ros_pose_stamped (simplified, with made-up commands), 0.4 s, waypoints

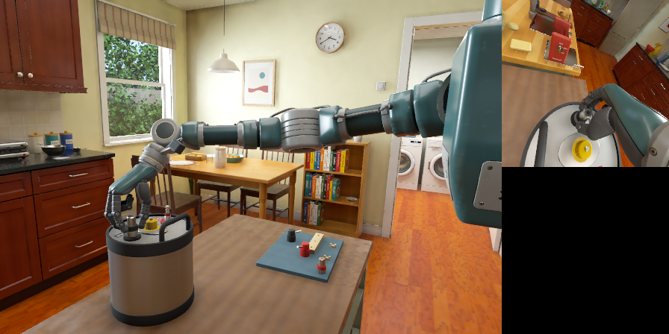R 696 45 1042, -12 7 -99, 46 89 1, 22, tips 15 28 125, 24 64 126, 6 65 126, -10 40 66, -22 39 60. Base. Camera 147 521 1310, 46 -87 -19, -88 -47 2
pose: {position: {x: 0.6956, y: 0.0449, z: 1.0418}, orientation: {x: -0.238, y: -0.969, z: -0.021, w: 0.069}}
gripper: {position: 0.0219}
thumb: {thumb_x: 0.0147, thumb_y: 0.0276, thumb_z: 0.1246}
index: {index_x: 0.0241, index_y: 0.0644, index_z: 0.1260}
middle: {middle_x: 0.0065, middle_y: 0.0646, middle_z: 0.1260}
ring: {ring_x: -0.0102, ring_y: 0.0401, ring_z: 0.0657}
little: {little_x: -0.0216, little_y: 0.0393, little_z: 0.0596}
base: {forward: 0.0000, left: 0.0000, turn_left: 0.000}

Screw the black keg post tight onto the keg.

pose: {position: {x: 0.6956, y: 0.0441, z: 1.0422}, orientation: {x: -0.320, y: -0.945, z: -0.026, w: 0.068}}
gripper: {position: 0.0034}
thumb: {thumb_x: 0.0157, thumb_y: 0.0432, thumb_z: 0.1205}
index: {index_x: 0.0229, index_y: 0.0562, index_z: 0.1235}
middle: {middle_x: 0.0055, middle_y: 0.0575, middle_z: 0.1227}
ring: {ring_x: -0.0101, ring_y: 0.0400, ring_z: 0.0610}
little: {little_x: -0.0206, little_y: 0.0393, little_z: 0.0566}
base: {forward: -0.0001, left: -0.0001, turn_left: 0.000}
